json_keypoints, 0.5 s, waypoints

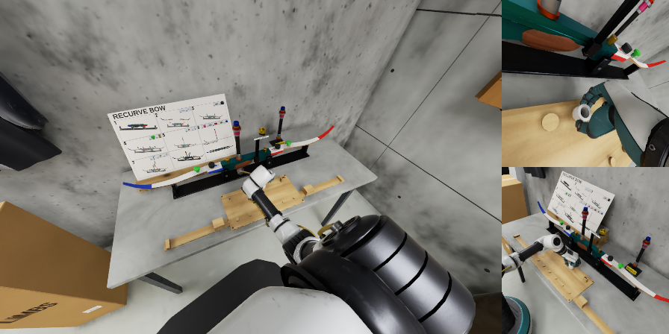R 470 -408 35, 0 0 -100, 61 -79 0, 30, tips 15 24 124, 24 69 125, 7 69 125, -10 41 65, -21 39 59. Base. Head -34 47. Camera 57 -49 756, 56 -38 -73, -57 -82 0
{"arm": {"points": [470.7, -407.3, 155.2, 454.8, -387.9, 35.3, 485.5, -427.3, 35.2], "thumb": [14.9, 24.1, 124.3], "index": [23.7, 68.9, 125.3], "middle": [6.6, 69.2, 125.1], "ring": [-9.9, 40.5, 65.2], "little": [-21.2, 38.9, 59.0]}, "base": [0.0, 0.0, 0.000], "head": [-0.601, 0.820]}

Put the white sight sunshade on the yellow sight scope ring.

{"arm": {"points": [471.1, -407.4, 168.1, 460.2, -394.4, 48.1, 480.9, -421.1, 48.1], "thumb": [15.9, 38.5, 120.3], "index": [22.7, 60.9, 123.3], "middle": [6.0, 62.3, 122.6], "ring": [-9.8, 40.4, 59.5], "little": [-20.1, 39.9, 54.1]}, "base": [-0.1, 0.1, 0.000]}
